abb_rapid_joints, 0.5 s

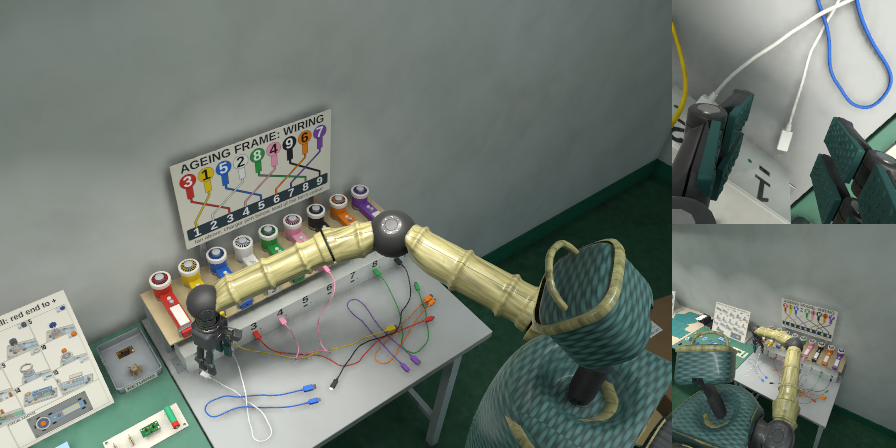R joints 97 -4 66 62 109 72 -132, 838 236 102, 0 0 -100, -23 97 0, 55. Torso joints 668. Camera -10 711 1464, 49 -54 -68, -73 -69 2
MoveAbsJ [97.4,-4.0,66.0,61.8,108.7,72.3,-132.0], vmax, fine, tool0;
g_MoveTo 55.4;
Set_torso [667.7];

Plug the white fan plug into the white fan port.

MoveAbsJ [93.3,-6.7,64.9,57.0,107.0,70.7,-134.6], vmax, fine, tool0;
g_MoveTo 65.5;
